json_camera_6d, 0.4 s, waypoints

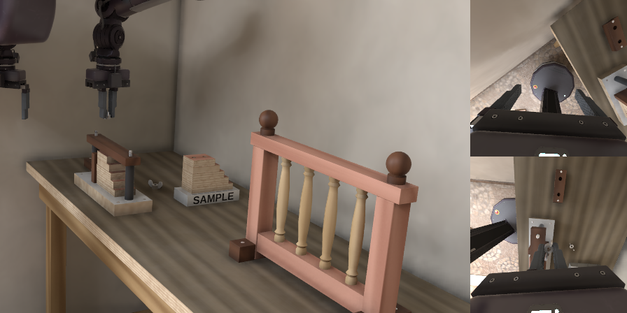R -347 -118 1770, -7 97 25, 74 -12 66, 16. L -636 -120 1791, -7 97 24, 99 9 -10, 110. Base. Camera 540, 7 -97 -24
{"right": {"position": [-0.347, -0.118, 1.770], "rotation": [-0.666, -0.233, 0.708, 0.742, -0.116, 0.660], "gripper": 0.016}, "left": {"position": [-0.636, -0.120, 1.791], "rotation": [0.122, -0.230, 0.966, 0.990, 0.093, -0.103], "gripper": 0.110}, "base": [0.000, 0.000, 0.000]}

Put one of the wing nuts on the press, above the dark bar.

{"right": {"position": [-0.371, -0.130, 1.753], "rotation": [-0.670, -0.225, 0.707, 0.738, -0.111, 0.665], "gripper": 0.000}, "left": {"position": [-0.637, -0.121, 1.792], "rotation": [0.122, -0.231, 0.965, 0.990, 0.093, -0.103], "gripper": 0.110}, "base": [0.000, 0.000, 0.000]}
